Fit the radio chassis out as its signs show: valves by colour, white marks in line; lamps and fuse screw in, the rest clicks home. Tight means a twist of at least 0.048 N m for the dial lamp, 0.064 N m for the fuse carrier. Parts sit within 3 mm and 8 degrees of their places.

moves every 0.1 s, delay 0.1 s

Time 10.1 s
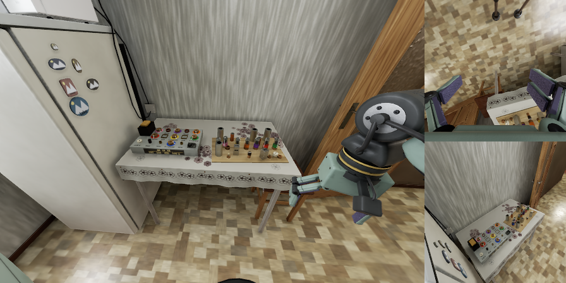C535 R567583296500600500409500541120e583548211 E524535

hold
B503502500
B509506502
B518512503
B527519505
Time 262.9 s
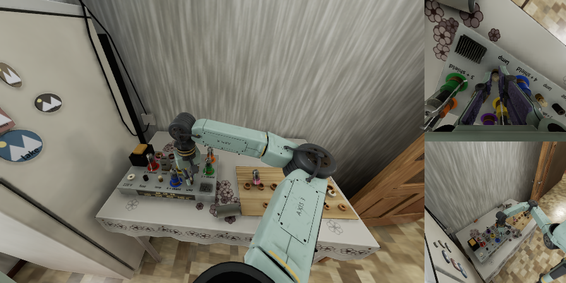C538 R479619342500600500409500458013e563572314 E520538

hold
R500500500500502500500
R500500500500519500500
R500500500500541500500
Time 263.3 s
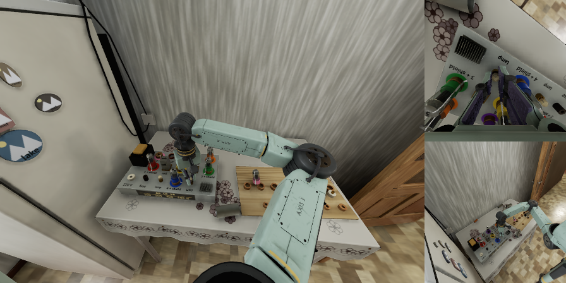C538 R479619342500600500407500462012e563572314 E520538

R500500500500552500500
R500500500500555500500
R500500500500556500500
R500500500500555500500
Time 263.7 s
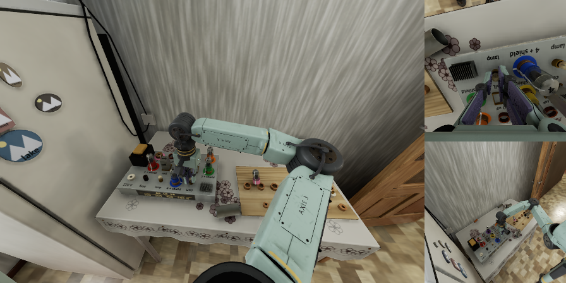C538 R479619342500600500407500538012e564567313 E520538

R500500500500555500500
R500500500500555500500
R500500501500556500500
R500500501500556500500
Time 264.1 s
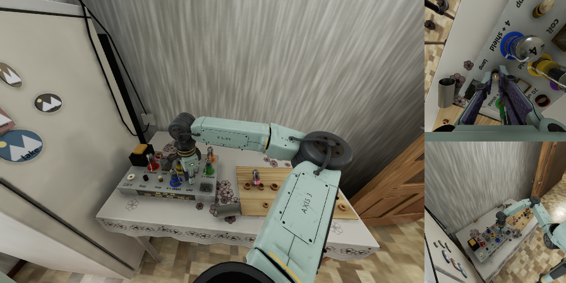C538 R478619342500600500465500594012e564560311 E520538

R500500501500555500500
R500500501501555499500
R500500501501556499500e499494499
R501500501500556500500e501501500
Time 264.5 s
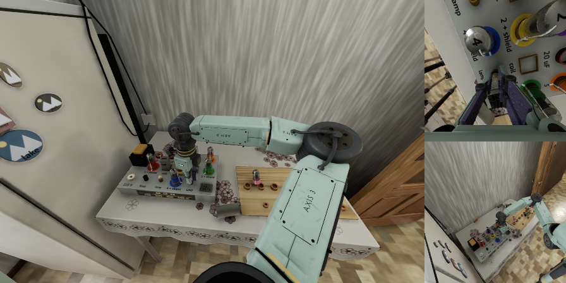C538 R478619342500600500536500593012e562553309 E520538

R501500501500556500500
R501500501500555499500e500500500
R501500501500556499500e500502501
R501500500500556500500e501504501
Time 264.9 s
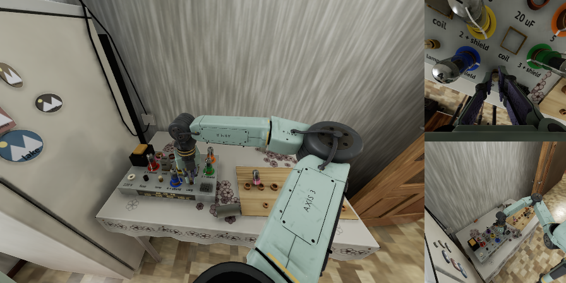C538 R478620342500600500593500536012e563552309 E520538

R501500500501556499500e501501500
R501500500500556499500
R501500500500555500500e500501500
R501500500500555500500e499502501
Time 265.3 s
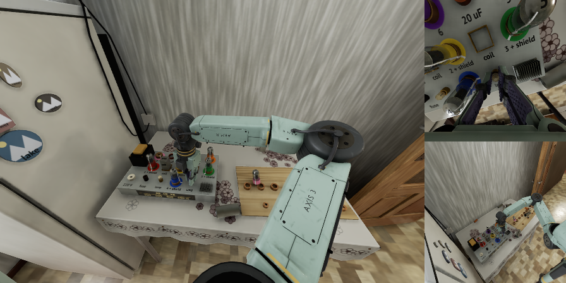C538 R478620342500600500583500445012e562552309 E520538

R501500500500555500500
R501500500500555499500e497487497
R501499500500536499500
R501499500499515500500e500501500
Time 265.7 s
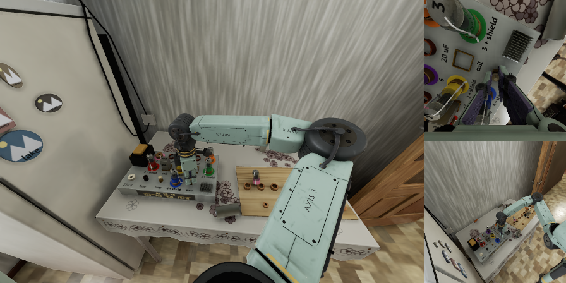C538 R478620342500600500520500402012e562550308 E520538

hold
hold
R500499499500499499510
R501499500500499499509
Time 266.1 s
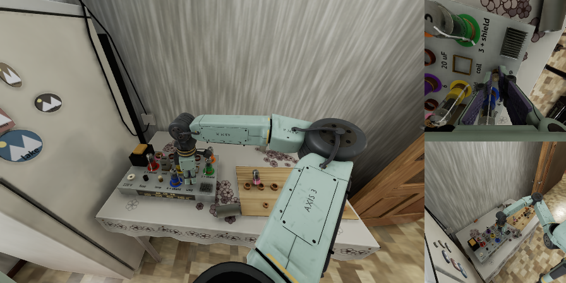C538 R478620342500600500513500401012e562550308 E520538

hold
R500500500
R499500499500498500500
R499500499500482500500
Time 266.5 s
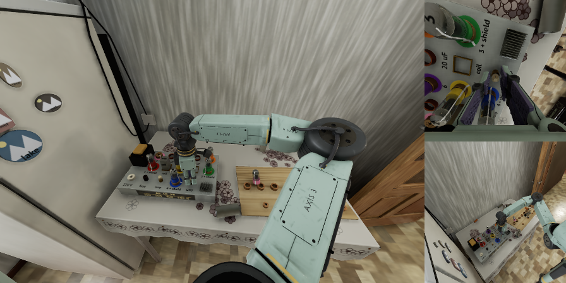C538 R479619342500600500514500401021e562550308 E520538

R500500500500460501500
R500501501500448501500
R500501500500445500500
R499500500500445500500e502519506
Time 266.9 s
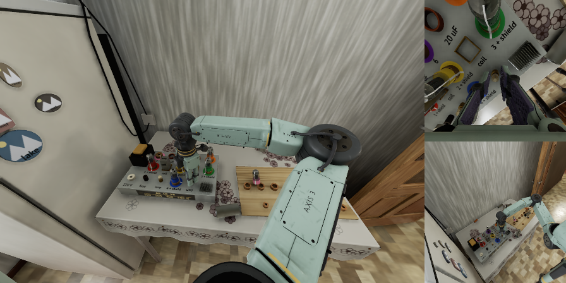C538 R479620342500600500568500426021e563554310 E520538

R500500500500446500500
R501500500500445500500
R500500500500445500500
R500500500500447500500
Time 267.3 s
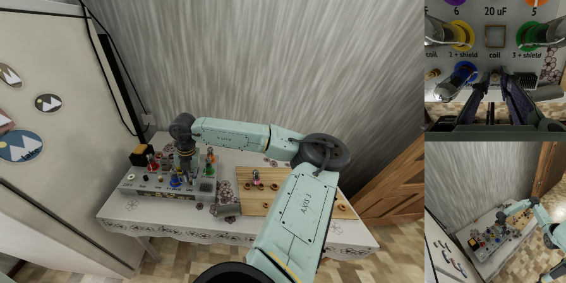C538 R479619342500600500600500500021e564562312 E520538

R500500500500446500500e500516504
R500500500500446500500
R500500500500444500500
R500500500500444500500
